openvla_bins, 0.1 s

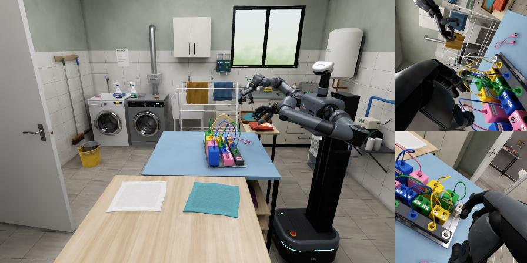R 370 -209 1784, 4 98 20, -100 5 -4, 29, tips 17 15 108, 27 78 110, 6 44 75, -13 41 67. L 370 -67 1399, -63 65 41, 5 57 -82, 37, tips 17 -20 124, 26 -73 124, 6 -73 124, -15 -73 121. Base. Camera 736, 0 -94 -34

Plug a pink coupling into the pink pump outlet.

126 137 140 126 127 126 75 128 128 128 128 128 128 128 128 128 128 128 128 128 128 128 128 128 128 97 128 128 128 128 128 128 128 128 128 128 128 128 128 128 128
